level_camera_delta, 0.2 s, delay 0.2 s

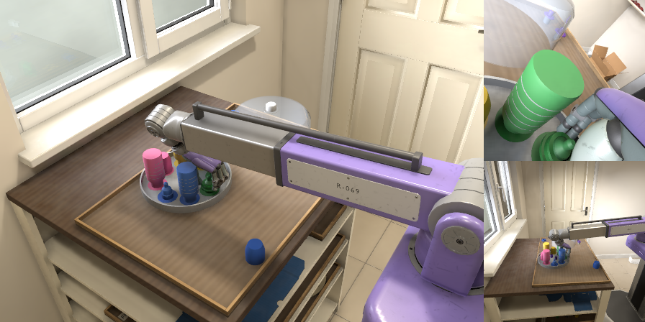R -110 806 969, -4 100 1, 100 4 -6, 35, tips 15 21 122, 21 70 123, 4 71 123, -12 64 120, -28 67 108. Base. Camera 856, -2 61 79, 100 3 0

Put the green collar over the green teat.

R499507501500500500485t500504499i500498500m500498499r500500500l500500500 B500500500
